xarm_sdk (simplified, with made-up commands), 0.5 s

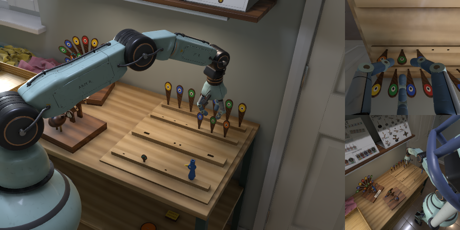R 657 -286 126, 14 0 -99, 49 87 7, 41, tips 0 -29 147, 25 14 146, -25 15 147. Base. Camera -496 -694 919, 74 38 -56, 47 -88 3
arm.set_servo_cartesian([656.9, -285.9, 126.2, 176.0, 7.1, 150.1])
arm.set_gripper_position(248)
arm.move_thumb(0.0, -28.9, 146.6)
arm.move_index(24.6, 14.0, 146.2)
arm.move_middle(-25.1, 14.6, 147.0)
base.move(0.0, 0.0, 0.0)

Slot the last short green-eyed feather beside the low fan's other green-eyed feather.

arm.set_servo_cartesian([657.5, -286.6, 101.1, 176.0, 7.1, 150.1])
arm.set_gripper_position(145)
arm.move_thumb(0.0, -19.8, 146.6)
arm.move_index(16.9, 9.6, 147.1)
arm.move_middle(-16.4, 9.5, 147.0)
base.move(-0.1, 0.0, 0.0)
